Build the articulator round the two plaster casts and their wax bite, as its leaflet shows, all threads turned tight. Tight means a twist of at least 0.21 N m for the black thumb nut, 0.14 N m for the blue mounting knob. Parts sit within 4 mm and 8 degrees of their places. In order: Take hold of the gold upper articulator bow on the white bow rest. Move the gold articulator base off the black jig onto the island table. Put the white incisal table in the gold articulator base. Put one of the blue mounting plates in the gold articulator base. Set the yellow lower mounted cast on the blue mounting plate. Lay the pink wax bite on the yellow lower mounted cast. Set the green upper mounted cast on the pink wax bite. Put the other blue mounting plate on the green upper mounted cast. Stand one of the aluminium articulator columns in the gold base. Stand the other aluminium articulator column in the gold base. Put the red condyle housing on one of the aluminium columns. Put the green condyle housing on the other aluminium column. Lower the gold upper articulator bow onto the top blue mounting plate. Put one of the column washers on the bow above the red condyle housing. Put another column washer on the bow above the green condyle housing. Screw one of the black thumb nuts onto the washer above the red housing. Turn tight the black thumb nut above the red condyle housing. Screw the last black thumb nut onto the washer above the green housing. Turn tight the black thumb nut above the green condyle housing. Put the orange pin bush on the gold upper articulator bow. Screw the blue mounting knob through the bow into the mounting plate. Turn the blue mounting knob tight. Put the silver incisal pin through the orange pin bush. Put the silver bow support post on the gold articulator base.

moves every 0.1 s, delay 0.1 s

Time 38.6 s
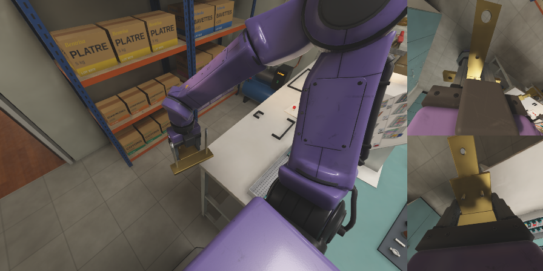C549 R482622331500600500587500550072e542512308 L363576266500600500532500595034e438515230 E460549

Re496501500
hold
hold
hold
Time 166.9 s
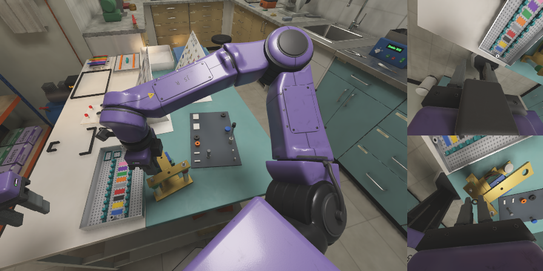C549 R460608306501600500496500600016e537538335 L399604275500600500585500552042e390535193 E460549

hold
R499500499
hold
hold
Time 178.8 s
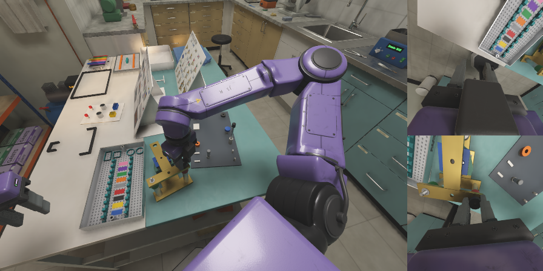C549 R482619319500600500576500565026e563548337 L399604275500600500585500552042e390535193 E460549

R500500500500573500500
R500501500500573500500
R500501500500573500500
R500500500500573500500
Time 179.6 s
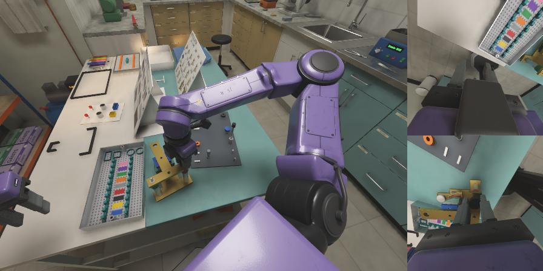C549 R482619319500600500553500415026e563550338 L399604275500600500585500552042e390535193 E460549

R500500500500539500500
R500500500500521500500
hold
hold
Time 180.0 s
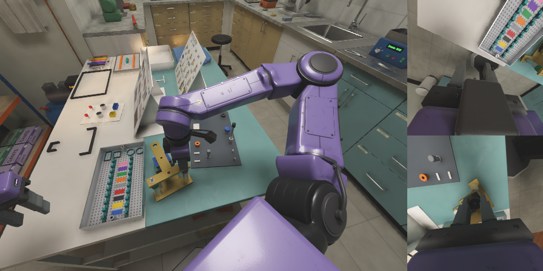C549 R482619319500600500511500401026e563551338 L399604275500600500585500552042e390535193 E460549

hold
hold
R500500500500500500510
hold
hold
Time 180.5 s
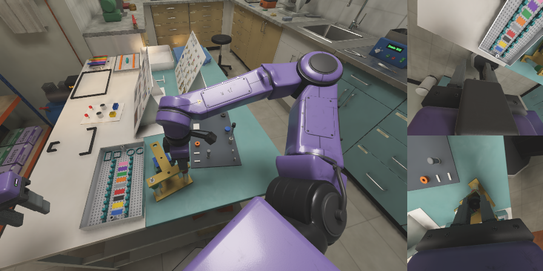C549 R482619319500600500510500401036e563551338 L399604275500600500585500552042e390535193 E460549

hold
R500500500500488500500
R500500500500466500500
R500500500500445500500
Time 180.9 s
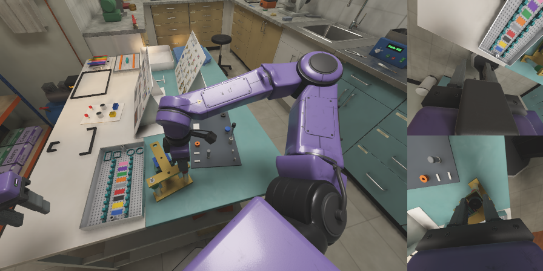C549 R482619319500600500523500403036e563551338 L399604275500600500585500552042e390535193 E460549

R500500500500434500500
R500500500500432500500
R500499500500431500500
R500500500500431500500
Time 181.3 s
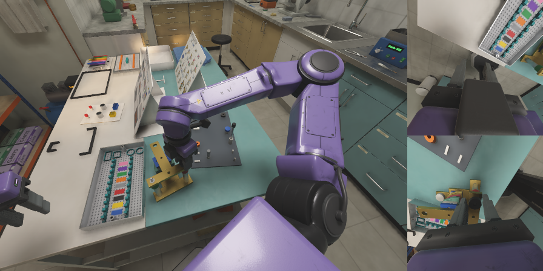C549 R482619319500600500585500448036e563549338 L399604275500600500585500552042e390535193 E460549

R500500500500431500500
R500500500500431500500
R500499500500431500500
R500500500500431500500
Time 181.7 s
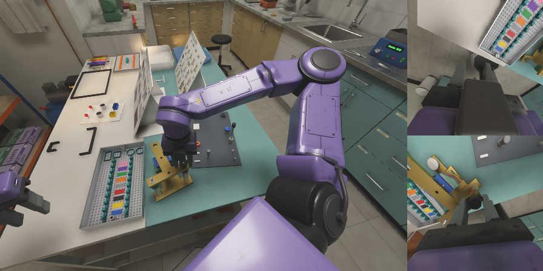C549 R482619319500600500597500526036e563548337 L399604275500600500585500552042e390535193 E460549

R500500500500431500500
R500500500500431500500
R500500500500431501500
R500500499500431500500
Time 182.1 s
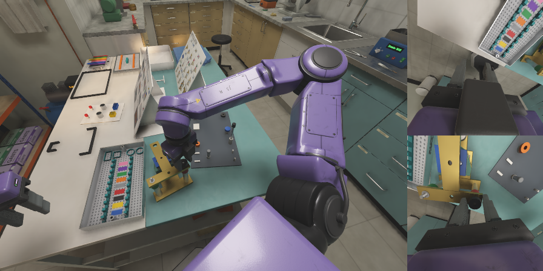C549 R482619319500600500547500588036e562547337 L399604275500600500585500552042e390535193 E460549

R500500499500431500500
R500500500500431500500
R500500500500431500500
R500500500500431500500
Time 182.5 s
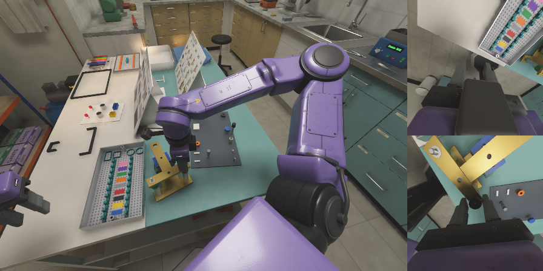C549 R482619319500600500468500595036e562546336 L399604275500600500585500552042e390535193 E460549

R500499500500431500500
R500499500500431500500
R500500500500431500500e501501500
R500500500500430500500
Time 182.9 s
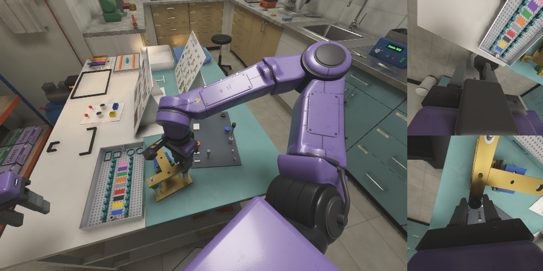C549 R482619319500600500409499542036e563545336 L399604275500600500585500552042e390535193 E460549

R500500500500430500500
R500500500500431499500
R500500500500431499500
R500500500500431499500
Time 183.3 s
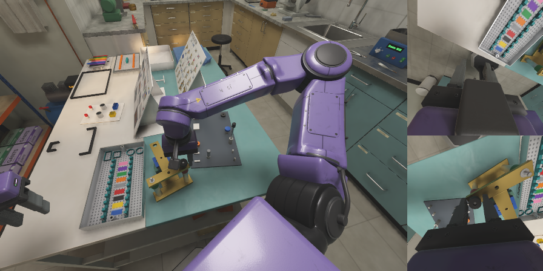C549 R482619319500600500407500462036e562544336 L399604275500600500585500552042e390535193 E460549

R500500500500431500500
R500500500500443500500
R500500500500465500500
R500500500500485500483
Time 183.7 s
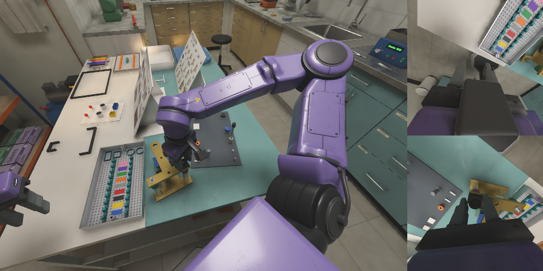C549 R482619319500600500452500412036e562544335 L399604275500600500585500552042e390535193 E460549

hold
hold
hold
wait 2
R500500500500524500500
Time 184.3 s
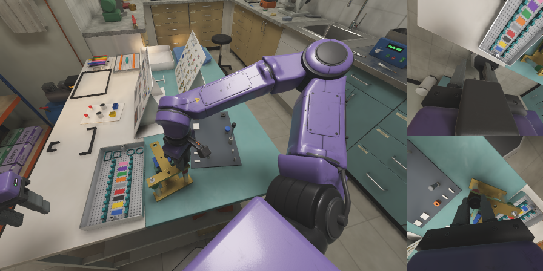C549 R482619319500600500455500411027e562544335 L399604275500600500585500552042e390535193 E460549

R500500500500548500500
R500500500500567500500
R500500500500572500500
R500500500500573500500
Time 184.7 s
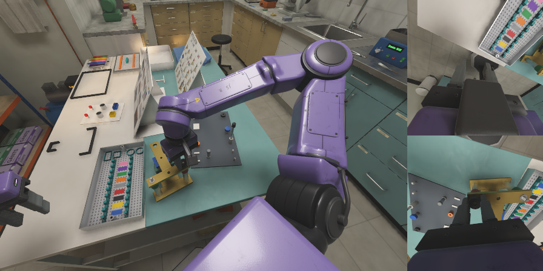C549 R482619319500600500411500455027e562544336 L399604275500600500585500552042e390535193 E460549

R500500500500573500500
R500500500500573500500
R500500500500573500500
R500500500500573500500
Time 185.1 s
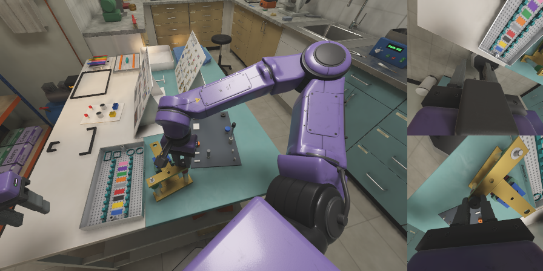C549 R482619319500600500408500539027e562545336 L399604275500600500585500552042e390535193 E460549

R500500500500573500500
R500500500500573500500
R500500500500573500500
R500500500500573500500
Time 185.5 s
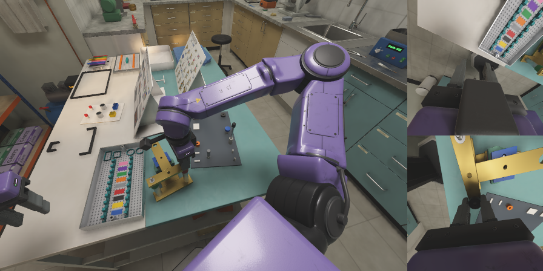C549 R482619319500600500469500595027e563546336 L399604275500600500585500552042e390535193 E460549

R500500500500573500500
R500500500500573500500e499506502
R500500500500573500500
R500500500500573500500
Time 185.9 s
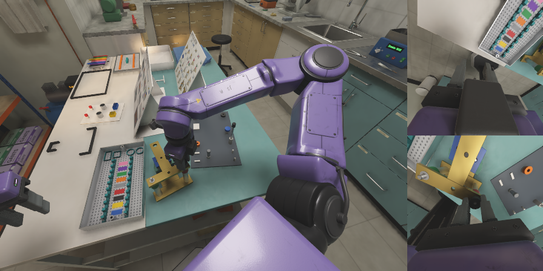C549 R482619319500600500552500585027e563547337 L399604275500600500585500552042e390535193 E460549

R500500500500573500500
R500500500500573500500
R500500500500573500500
R500500500500573500500
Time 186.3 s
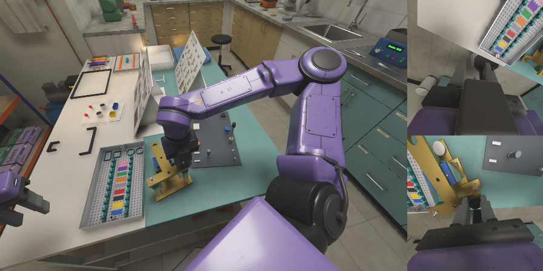C549 R482619319500600500599500516027e563548337 L399604275500600500585500552042e390535193 E460549

R500500500500573500500
R500500500500573500500
R500500500500573500500
R500500500500573500500
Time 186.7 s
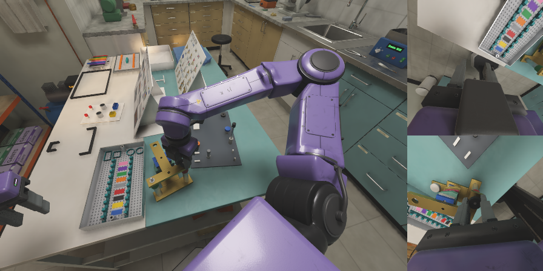C549 R482619319500600500577500436027e563549338 L399604275500600500585500552042e390535193 E460549

R500500500500570500500
R500500500500556500500
R500500500500539500500
R500500500500521500500
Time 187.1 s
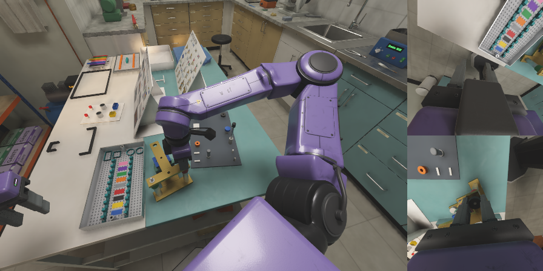C549 R482619319500600500517500402027e563550338 L399604275500600500585500552042e390535193 E460549

hold
hold
hold
R500500500500500500510
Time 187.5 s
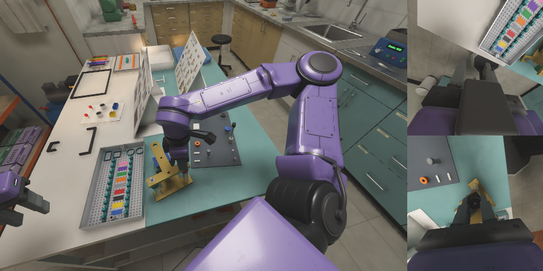C549 R482619319500600500509500400027e563551338 L399604275500600500585500552042e390535193 E460549

R500500500500500500509
hold
hold
R501500500500496500500
R501500500500477500500
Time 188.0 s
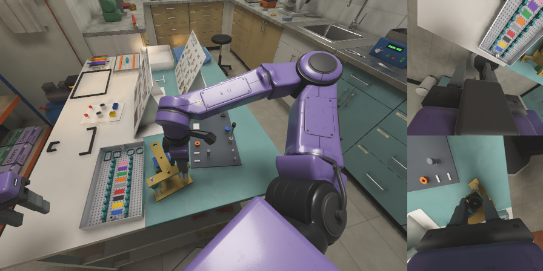C549 R482619319500600500509500400036e563551338 L399604275500600500585500552042e390535193 E460549

R500499500500455500500
R500499500500439500500
R500500500500433500500
R500500500500431500500
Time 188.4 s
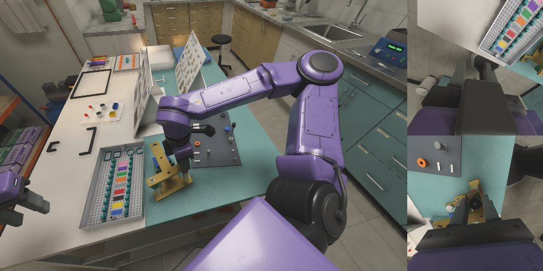C549 R482619319500600500557500417036e563550338 L399604275500600500585500552042e390535193 E460549

R500500500500431500500
R500500500500431500500
R500500500500431500500
R500500500500430500500
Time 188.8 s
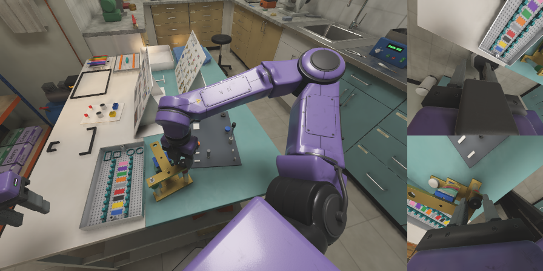C549 R482619319500600500599500484036e563548337 L399604275500600500585500552042e390535193 E460549

R500499500500430500500
R500500500500431500500
R500500500500431500500
R500500500500431500500
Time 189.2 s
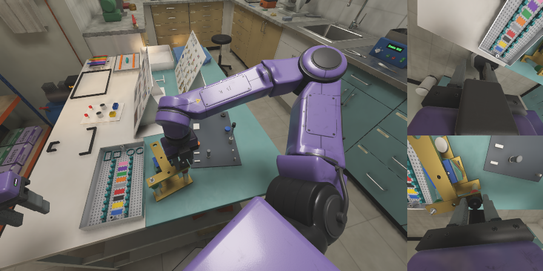C549 R482619319500600500579500562036e562547337 L399604275500600500585500552042e390535193 E460549

R500499500500431500500
R500500499500431500500
R500500499499431500500
R500500500499430500500
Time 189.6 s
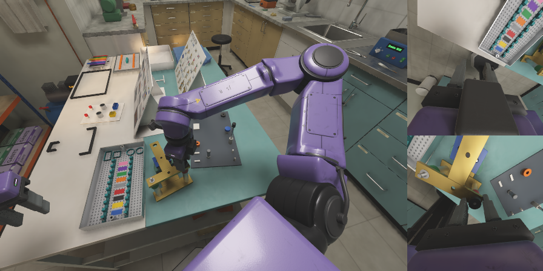C549 R482619319500600501509499600036e562546336 L399604275500600500585500552042e390535193 E460549

R500500500500431500500
R500500500500431500500
R500500500500431500500
R500500500500430500500
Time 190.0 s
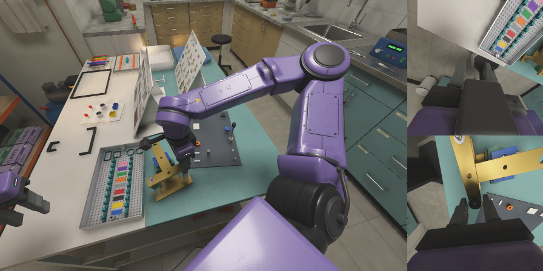C549 R482619319500600500434500575036e562545336 L399604275500600500585500552042e390535193 E460549

R500500500500431500500
R500500500500431500500
R500499500500431500500
R500499500500430500500
